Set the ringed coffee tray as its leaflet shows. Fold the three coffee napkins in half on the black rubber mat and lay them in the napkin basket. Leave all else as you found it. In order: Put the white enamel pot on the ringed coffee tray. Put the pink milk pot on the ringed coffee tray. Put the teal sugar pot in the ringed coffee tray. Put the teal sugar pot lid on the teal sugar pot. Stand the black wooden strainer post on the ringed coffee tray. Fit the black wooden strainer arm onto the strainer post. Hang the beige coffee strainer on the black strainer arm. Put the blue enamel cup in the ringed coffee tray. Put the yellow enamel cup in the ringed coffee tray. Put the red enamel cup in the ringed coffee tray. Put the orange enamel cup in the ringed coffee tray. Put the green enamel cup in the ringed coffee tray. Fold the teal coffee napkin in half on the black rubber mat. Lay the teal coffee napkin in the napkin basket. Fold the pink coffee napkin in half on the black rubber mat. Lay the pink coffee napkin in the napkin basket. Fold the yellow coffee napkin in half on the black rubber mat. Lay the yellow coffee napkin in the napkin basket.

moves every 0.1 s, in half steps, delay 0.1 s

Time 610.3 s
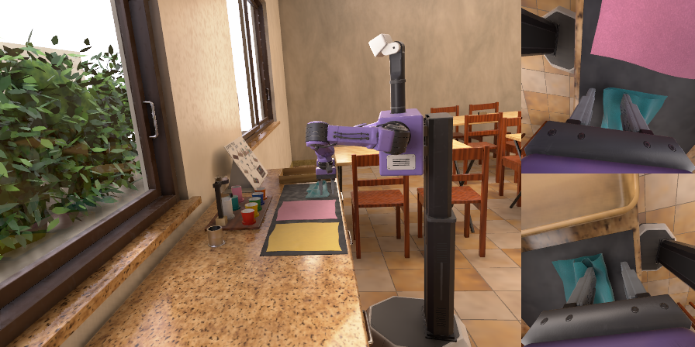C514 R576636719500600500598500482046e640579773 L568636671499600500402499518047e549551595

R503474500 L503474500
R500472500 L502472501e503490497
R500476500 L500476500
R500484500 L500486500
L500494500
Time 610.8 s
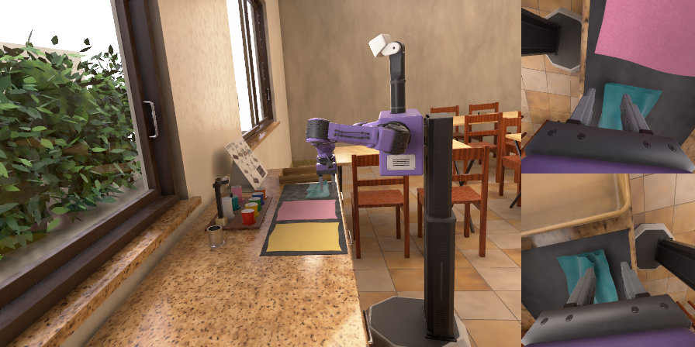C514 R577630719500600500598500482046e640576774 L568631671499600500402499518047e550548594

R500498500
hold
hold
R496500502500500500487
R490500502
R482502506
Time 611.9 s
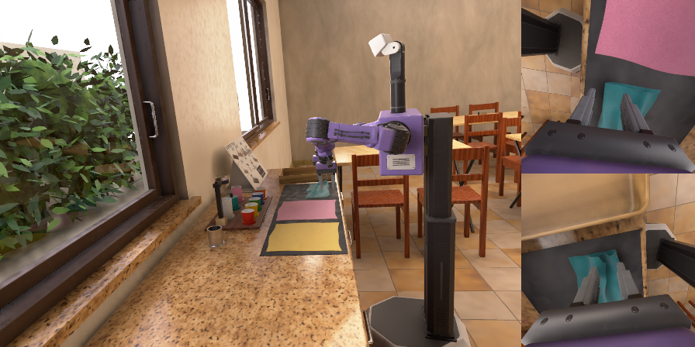C514 R570631722500600500598500482033e636578772 L568630671499600500402499518047e550548594

R492528503
R499524502
R500518500
R500512500
hold
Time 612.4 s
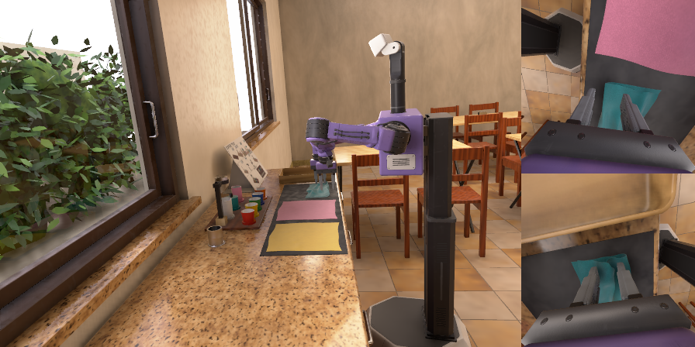C514 R568637722500600500598500482033e636580772 L568630671499600500402499518047e550548594

hold
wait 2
R500504500
R500508500
R500510500
R500508500
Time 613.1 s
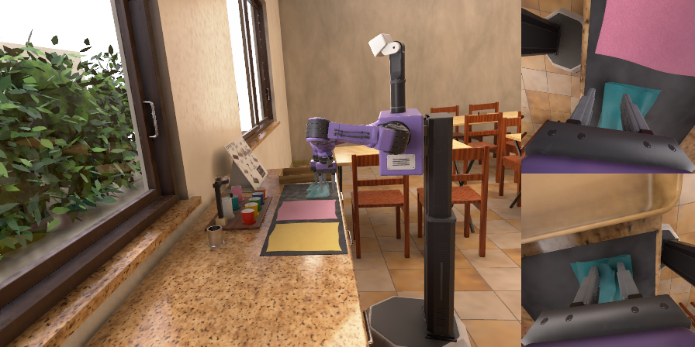C514 R568638722500600500598500482033e636580771 L568630671499600500402499518047e550548594

R500508500
hold
hold
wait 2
R500506500498500499508
hold
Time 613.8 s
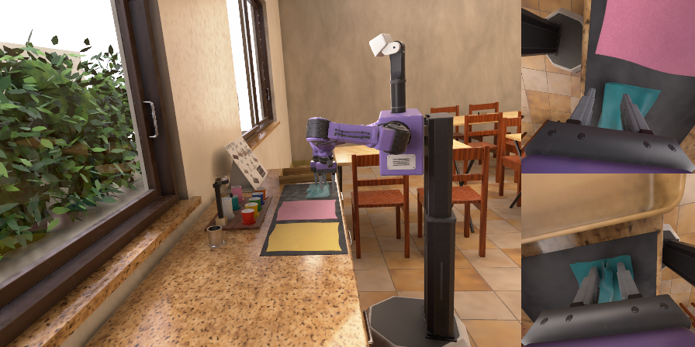C514 R568638722500600500598500482033e636580771 L568630671499600500402499518047e550548594

hold
R500506500500500500500
R500506500500500500508
hold
R500506500
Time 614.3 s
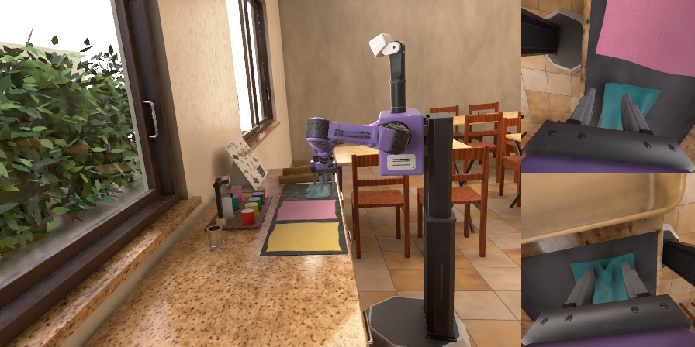C514 R568638722500600500598500482049e636580771 L568630671499600500402499518047e550548594

hold
R498506499500500500508
hold
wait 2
R498506499498500499509
hold
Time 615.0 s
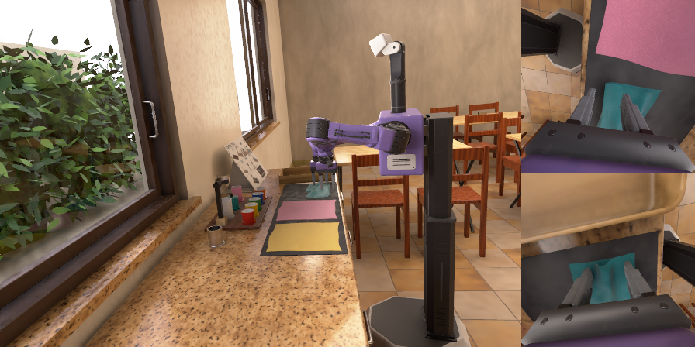C514 R568638722500600501598500482065e635580771 L568630671499600500402499518047e550548594

hold
hold
R499506502500500500508
hold
hold
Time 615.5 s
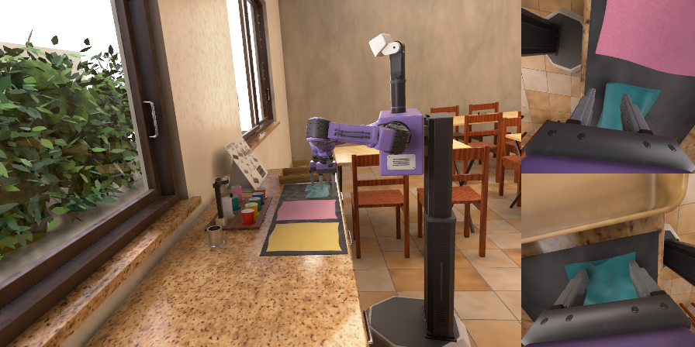C514 R567638722500600501598500482073e635580771 L568630671499600500402499518047e550548594

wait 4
R500500500
R500492500
R500476500
R501462498
R516464493499500502500
R530476489499500504473
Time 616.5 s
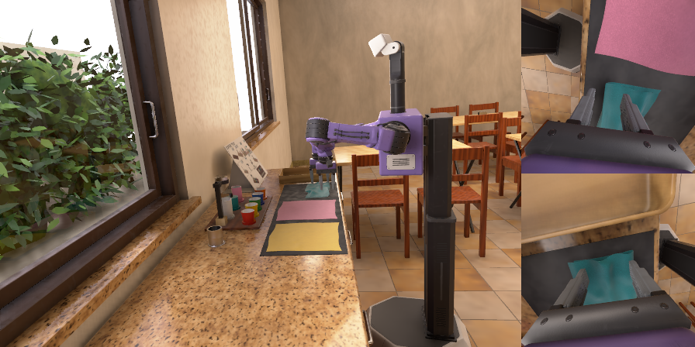C514 R568633722500600500598500482073e635577772 L568630671499600500402499518047e550548594

R537490487499500504500e529500512
R533496489500500506500
R525500492
R515500495
R508500497
